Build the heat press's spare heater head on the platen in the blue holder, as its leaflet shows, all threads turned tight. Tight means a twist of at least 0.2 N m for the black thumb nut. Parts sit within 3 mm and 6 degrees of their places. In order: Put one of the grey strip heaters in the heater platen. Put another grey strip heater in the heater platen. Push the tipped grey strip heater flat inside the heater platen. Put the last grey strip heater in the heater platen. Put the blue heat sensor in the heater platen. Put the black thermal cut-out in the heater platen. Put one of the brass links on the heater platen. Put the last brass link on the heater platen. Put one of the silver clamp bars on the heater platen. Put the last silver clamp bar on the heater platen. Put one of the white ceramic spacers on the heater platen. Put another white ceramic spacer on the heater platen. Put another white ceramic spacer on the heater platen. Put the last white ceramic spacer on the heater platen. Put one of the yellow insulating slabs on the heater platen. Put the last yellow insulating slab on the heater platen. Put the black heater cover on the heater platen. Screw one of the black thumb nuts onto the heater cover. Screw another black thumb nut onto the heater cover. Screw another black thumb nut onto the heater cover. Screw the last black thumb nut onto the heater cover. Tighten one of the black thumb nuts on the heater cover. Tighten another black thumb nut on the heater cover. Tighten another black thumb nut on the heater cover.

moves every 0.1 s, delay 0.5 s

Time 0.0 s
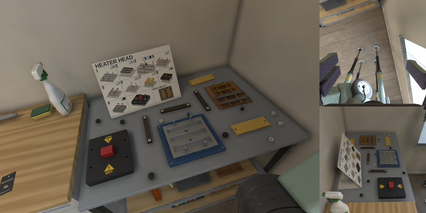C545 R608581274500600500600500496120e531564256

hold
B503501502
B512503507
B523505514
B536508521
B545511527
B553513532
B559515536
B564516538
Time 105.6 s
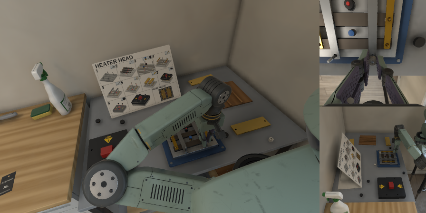C545 R531637336500600500597500526014e459594284

R500505500
hold
R500501500500500500511
hold
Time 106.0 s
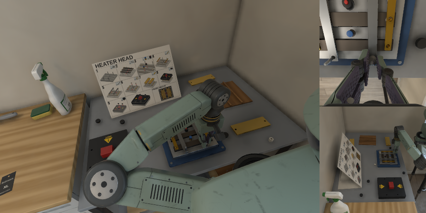C545 R531639336500600500597500526014e459595285

hold
hold
hold
hold
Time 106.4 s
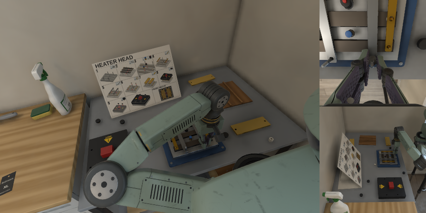C545 R531641336500600500597500526014e459596285

R500490500
R502478500
R509469501e506478506
R518469501500500500503e510472514
R532483503e513471526
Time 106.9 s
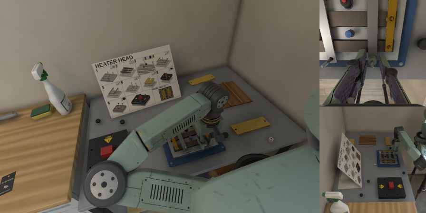C545 R531641336500600500597500526025e459596285

R544500505e517473540
R550510505e519484555
R551511505e521496565
R550511505e525507571
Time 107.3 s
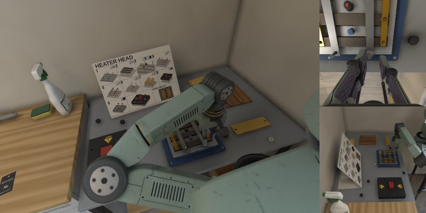C545 R534631336500600500597500526025e460591286

R551511505e532509571
R551511505e538510566
R552511505500500499500e543504557
R552511505e547507553
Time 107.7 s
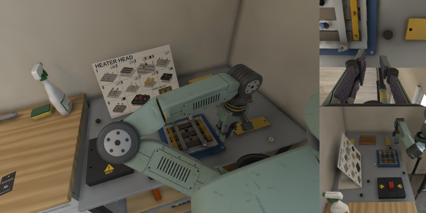C545 R555631338499600500597501526028e470580309

R550511505e548506545
R546512504e547513540
R541512503e542513532
R531512503
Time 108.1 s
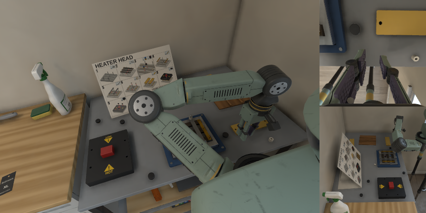C545 R577635340499600500597501526028e487582337

R520511502
R510508501
hold
hold
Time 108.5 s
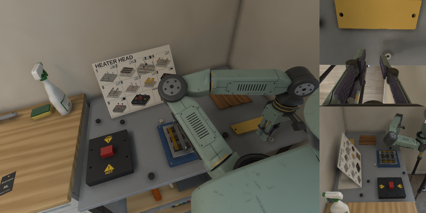C545 R596640341499600500597501526028e507586354

hold
R500506500
R500512500
R499514500
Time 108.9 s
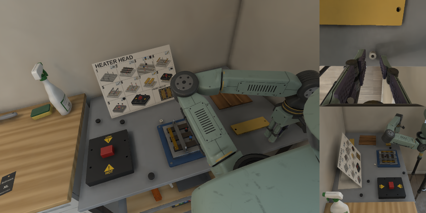C545 R602643341500600500597500526028e513587356

R499512500
R500508500
hold
R500500500
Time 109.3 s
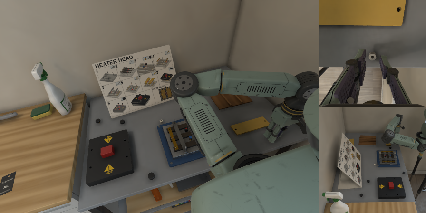C545 R602646341500600500597500526028e513588357

R500499500500500500481
hold
R500500500
hold
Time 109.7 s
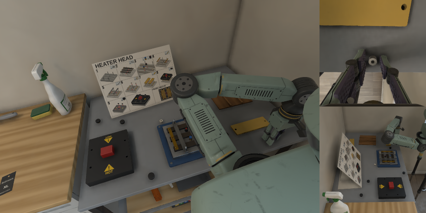C545 R602649341500600500597500526028e513589357

hold
hold
hold
hold
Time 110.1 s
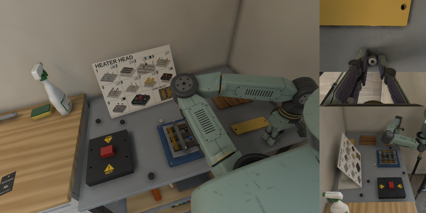C545 R602649341500600500597500526014e513589357

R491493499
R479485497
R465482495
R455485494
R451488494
